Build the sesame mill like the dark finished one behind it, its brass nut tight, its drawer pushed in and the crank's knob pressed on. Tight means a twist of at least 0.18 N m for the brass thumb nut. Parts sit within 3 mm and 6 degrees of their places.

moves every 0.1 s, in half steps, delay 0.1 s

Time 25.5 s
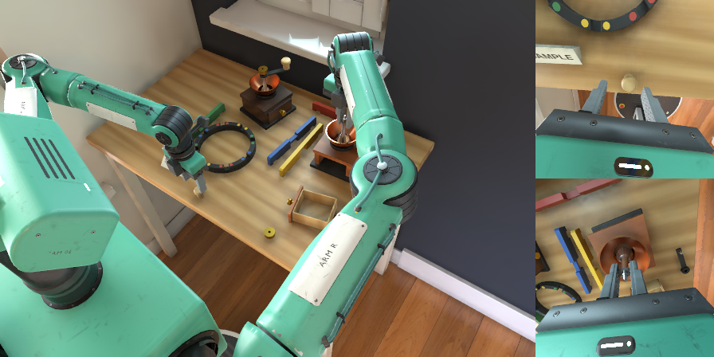C552 R532686442500600500574500433017e533631348 L430711416500600500574500433055e344639445

R502512496
R502504496
hold
hold
R499498496500500500532
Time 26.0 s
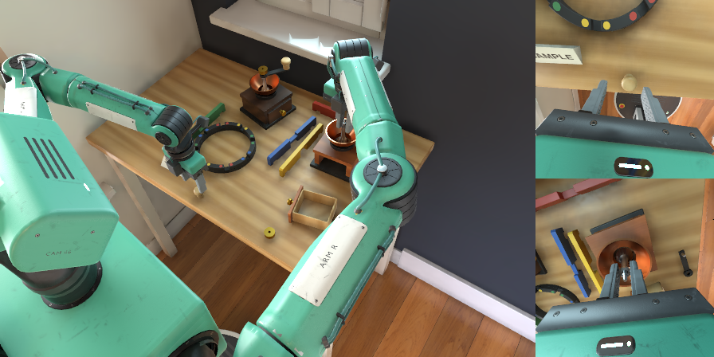C552 R532690442500600500574500433017e533633348 L430711416500600500574500433055e344639445

hold
R499492496
R497486492500502500500
R485482481500514497500
R470486465504530495500e531476471
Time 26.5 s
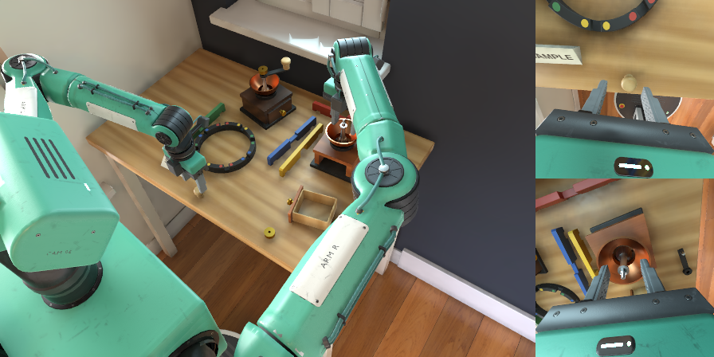C552 R532688441500600500573500432049e533632347 L430711416500600500574500433055e344639445

R452500444505548494500
R440516425505562491500
R431530417504570489500
R428536417503572488540
R428542417501572489540
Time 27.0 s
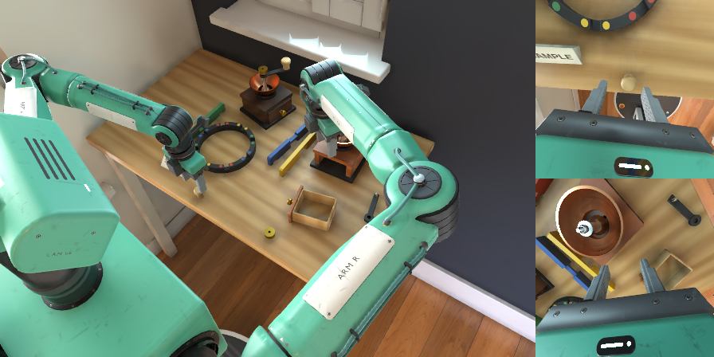C552 R518692425509600503532500405049e544626337 L430710415500600500574500433055e344639445

R430544415500572490540
R435542419499570488536
R440538425497564490500e487496513
R453528443497548492500
R472516464498530497500
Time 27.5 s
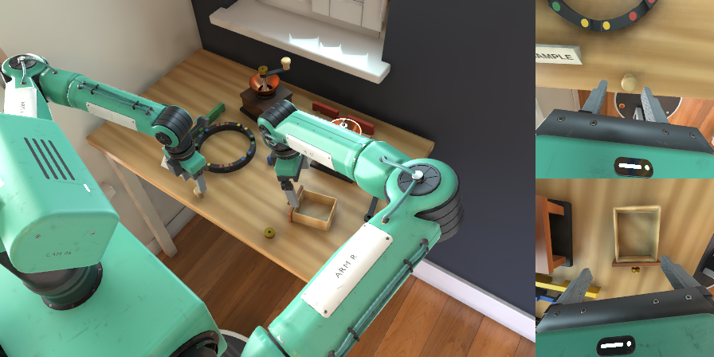C552 R501703405519598495472500404110e544624336 L430711416500600500574500433055e344639445

R488506481499514498500
R495502491
hold
hold
hold
hold
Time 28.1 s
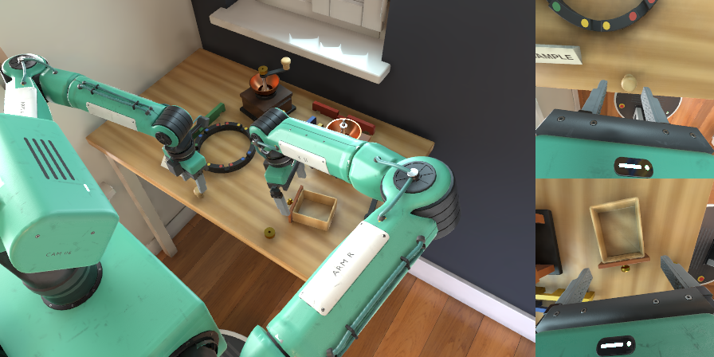C552 R498705402519598492463500407110e543624337 L430711416500600500574500433055e344639445

R502498499
hold
R500498500
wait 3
R499500498500502500500
R499502498
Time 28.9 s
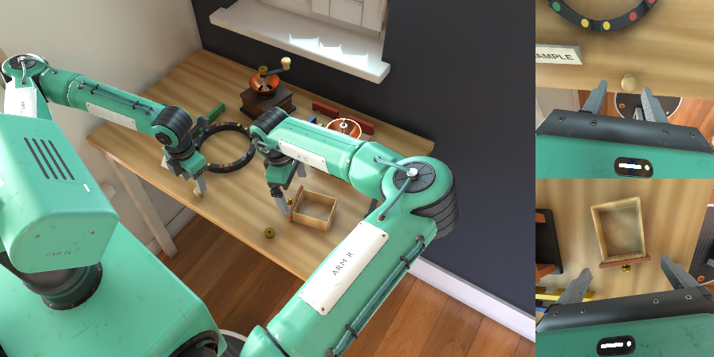C552 R498705402519598492463500407110e543624337 L430711416500600500574500433055e344639445

R497508500
R494514499
R496522498
R499526498
R499530498
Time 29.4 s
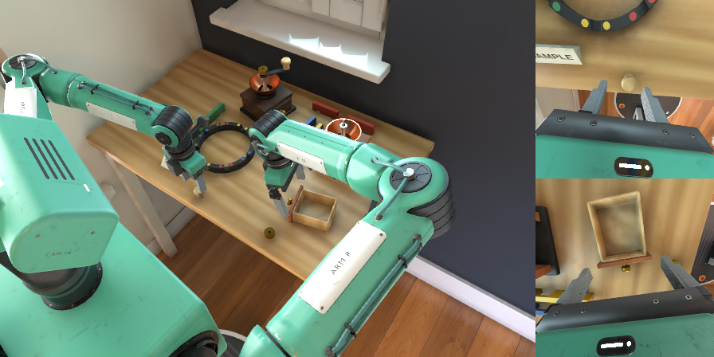C552 R497708403519598492462500407110e542626339 L430711416500600500574500433055e344639445

R499528498
R500522497
R500512497500502500460
R500504497500500500460
R500500497500500500460
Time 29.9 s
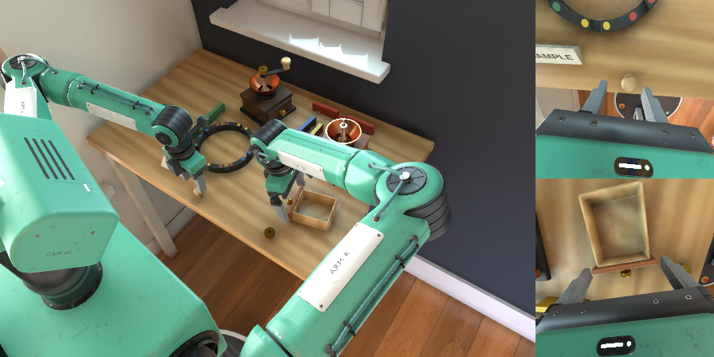C552 R497715403519598492462500408100e542630340 L430711416500600500574500433055e344639445

R500498497500500500490
R500498497500500500490
R500498497500500500490
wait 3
R500492497
R500484497
R502470499502496499500
